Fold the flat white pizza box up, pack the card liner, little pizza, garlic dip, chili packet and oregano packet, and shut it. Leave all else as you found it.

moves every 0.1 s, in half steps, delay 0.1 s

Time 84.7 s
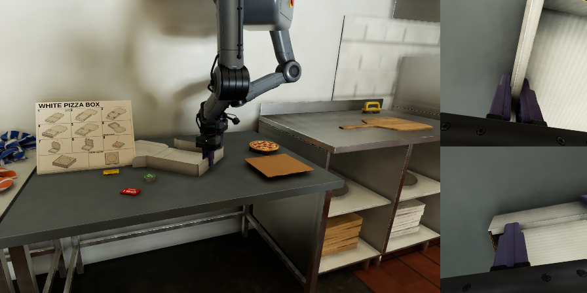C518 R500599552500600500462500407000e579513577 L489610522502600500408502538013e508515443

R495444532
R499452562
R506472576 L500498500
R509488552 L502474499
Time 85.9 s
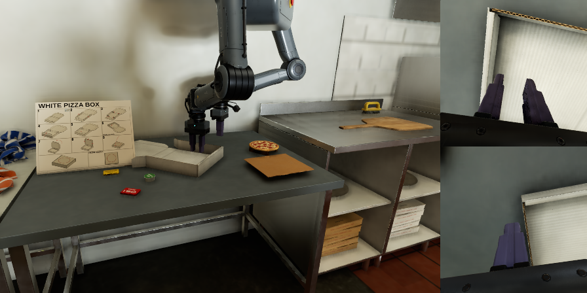C518 R500588566500600500462500407000e585510581 L476594523500600500407500538030e510514442

hold
hold
hold
L499502503
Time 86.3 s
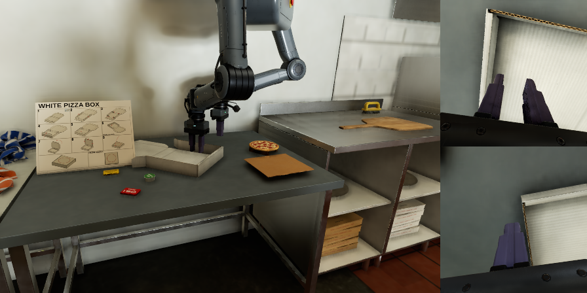C518 R501588566500600500462500407000e585510581 L476594523500600500407500538030e510514442

R497500499 L500502504
hold
hold
R500502500
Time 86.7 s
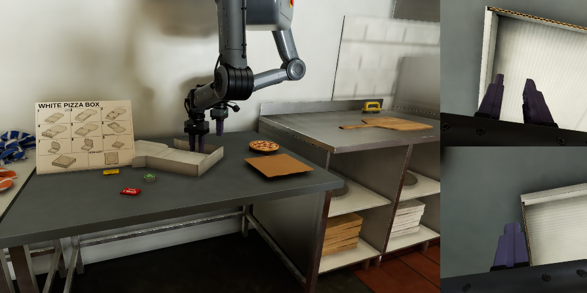C518 R500588566500600500462500407000e585510581 L476594523500600500407500538030e510514443

L500500500
R518506508 L502500499500492500540
R551514523 L506500499500476500540
R575518530 L513500500500466500540
R580520532 L514500501500464500540
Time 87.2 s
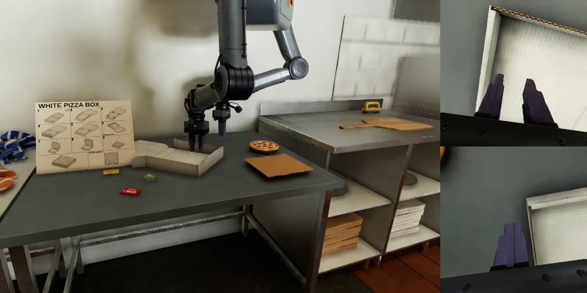C518 R505590568500600500462500407000e590508579 L477594523500600500404500529036e510514443

R559516525 L509500500500464500530
R527506513 L509500500500464500500
L511498499500462500500
L511498499500462500500
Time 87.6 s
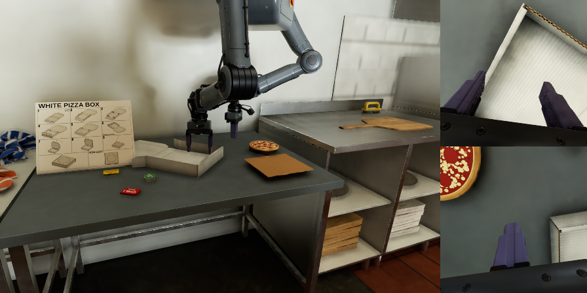C518 R518593573500600500462500407000e600501572 L480594523500600500400500502080e512514442

L511500499500464500500
L512500501500464500500
L512498501500464500500
L511498499500464500500
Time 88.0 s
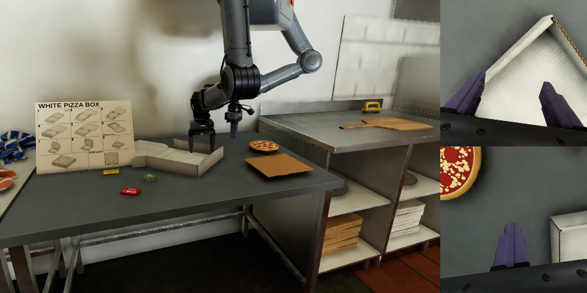C518 R518593573500600500462500407000e600501572 L482594523500600500404500473080e515514442

L511500499500464500500
L512500501500464500500
L512500501498464501500
L511500499498464501500
